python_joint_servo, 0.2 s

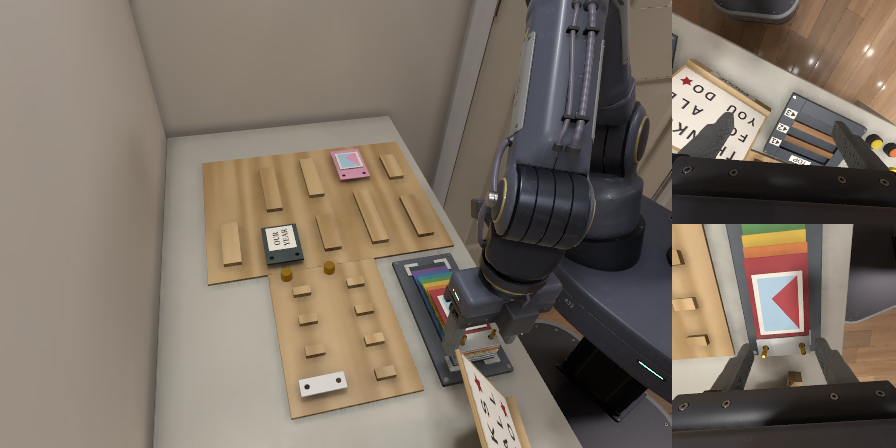R joints -16 30 9 107 -28 55 -26, 413 -85 51, 0 0 -100, -94 35 0, 69. L joints -15 19 0 86 -20 81 19, 460 183 196, 0 0 -100, 0 100 0, 110. Torso joints 415. Base. Camera 747 60 551, -42 -58 -70, -83 56 3
right.servo_j([-0.273, 0.520, 0.165, 1.869, -0.495, 0.968, -0.459])
right.gripper.move(0.069)
left.servo_j([-0.258, 0.333, 0.004, 1.503, -0.344, 1.409, 0.335])
left.gripper.move(0.110)
torso.move(0.415)
base.move(0.000, 0.000, 0.000)

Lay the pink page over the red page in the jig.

right.servo_j([-0.263, 0.475, 0.175, 1.863, -0.476, 1.014, -0.488])
base.move(0.000, 0.000, 0.001)
